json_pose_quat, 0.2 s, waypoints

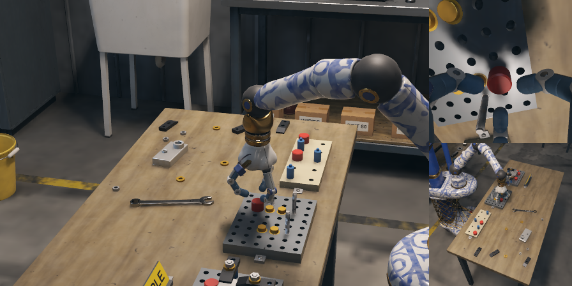R 510 -185 61, 0 -1 -100, 49 -87 1, 39, tips 0 -28 132, 24 14 133, -24 14 132. Base. Camera 597 1322 944, 1 -90 -44, -100 0 -2
{"arm": {"position": [0.510, -0.185, 0.061], "rotation": [0.004, 0.967, 0.255, 0.002], "gripper": 0.039, "thumb": [0.000, -0.028, 0.132], "index": [0.024, 0.014, 0.133], "middle": [-0.024, 0.014, 0.132]}, "base": [0.000, 0.000, 0.000]}

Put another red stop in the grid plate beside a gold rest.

{"arm": {"position": [0.507, -0.192, 0.093], "rotation": [0.003, 0.967, 0.255, 0.001], "gripper": 0.041, "thumb": [0.000, -0.029, 0.133], "index": [0.025, 0.014, 0.133], "middle": [-0.025, 0.015, 0.132]}}
